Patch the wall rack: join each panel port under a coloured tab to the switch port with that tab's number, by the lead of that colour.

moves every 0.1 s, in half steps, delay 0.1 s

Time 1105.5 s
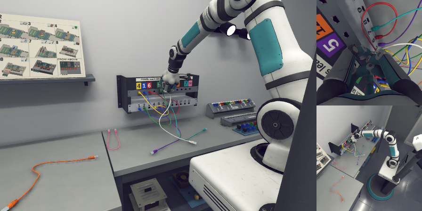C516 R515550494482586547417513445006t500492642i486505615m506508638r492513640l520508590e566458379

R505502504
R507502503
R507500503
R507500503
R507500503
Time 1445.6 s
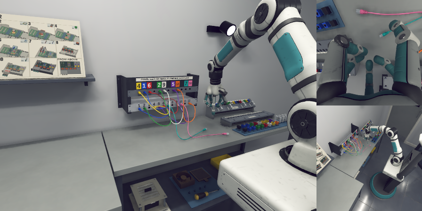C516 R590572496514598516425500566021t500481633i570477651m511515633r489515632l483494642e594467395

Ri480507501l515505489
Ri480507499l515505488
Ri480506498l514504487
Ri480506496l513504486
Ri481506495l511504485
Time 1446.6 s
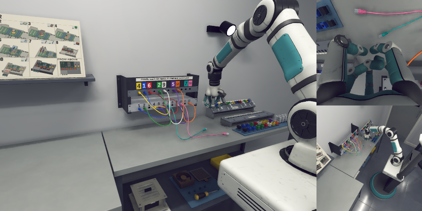C516 R588576497514598515425500567022t500481633i512496641m511515633r489515632l519506603e593468396

R472556516503504501500i485505488l500500492
R474556515503504501500i486504487
R472556516500504500500i487504486
R472556516500504500500i488504485
R474552515501504502500i489504485
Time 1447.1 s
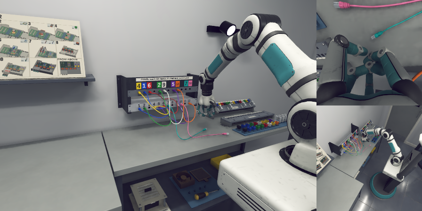C516 R580591502515598515428501569022t500481633i491503623m511515633r489516633l520506593e589478405

R484530508501504502500i492503486
R496510501
hold
hold
hold
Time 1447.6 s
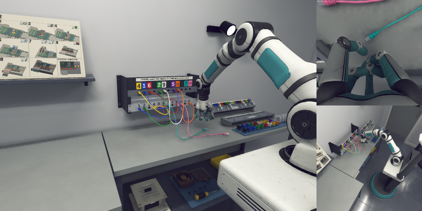C516 R577597503515598515430500571022t500481633i486505615m511515633r489516633l520507590e587483409

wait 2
R500514483507492510500
R502532467512486518500
R504536463513486520500
R503534472512488518500
R503532486508492512500
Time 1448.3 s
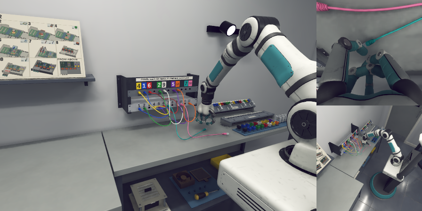C516 R577603499504597522425488565022t500481633i486505615m511515633r489516633l520507590e589479406

R501530497503496505500
R499524503
R501518504
R501512502
R502510499
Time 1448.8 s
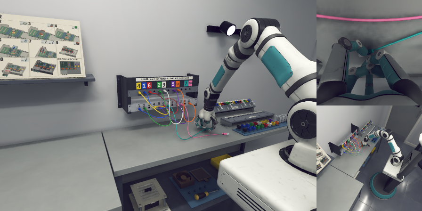C516 R577610498497597526423482562022t500481633i486505615m511515633r489516633l520507590e591480408

R501508497
R502508499
hold
R502500499
R501498497501500502500
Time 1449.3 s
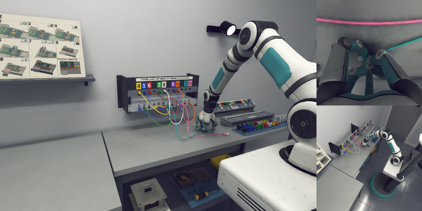C516 R577613498497597526423482562022t500481633i486505615m511515633r489516633l520507590e590482409

hold
hold
hold
Rt500510508m495493501r505493501
Rt500515502
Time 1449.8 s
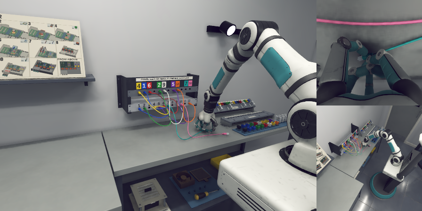C516 R577613498497597526424481562021t500481633i486505615m511515633r489515633l520507590e591482409

Rt500520493m495493501r505493501
Rt500525481m494491497r504492500
Rt500524480m494491496r503491499
Rt500524480r501488498
Rt500524479m493490493r500485495
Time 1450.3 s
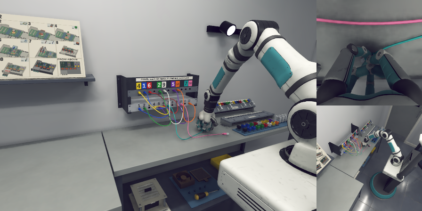C516 R577612498497596526424481562006t500496636i486505615m507510637r494517639l520507590e591482409

Rt500523479m493489493r500483494
Rr500482493
Rm494488492r500481492
hold
hold
